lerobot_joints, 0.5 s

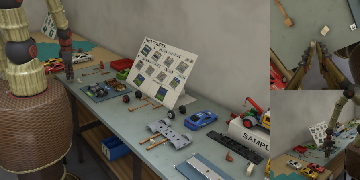R joints -39 -4 45 117 12 15 -126, 324 256 42, 6 11 -99, -43 -89 -13, 16. Torso joints 192. Base. Camera -158 -1096 647, 52 72 -46, 81 -58 1
{"j1.pos": -38.9, "j2.pos": -3.8, "j3.pos": 44.8, "j4.pos": 117.5, "j5.pos": 11.7, "j6.pos": 15.0, "j7.pos": -126.3, "grip.pos": 12, "t1.pos": 192.3, "forward.pos": 0.0, "left.pos": 0.0, "turn_left.pos": 0.0}

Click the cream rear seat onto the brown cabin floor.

{"j1.pos": -39.0, "j2.pos": -2.9, "j3.pos": 46.1, "j4.pos": 116.6, "j5.pos": 12.8, "j6.pos": 13.6, "j7.pos": -127.3, "grip.pos": 12, "t1.pos": 192.3, "forward.pos": 0.1, "left.pos": 0.0, "turn_left.pos": 0.0}
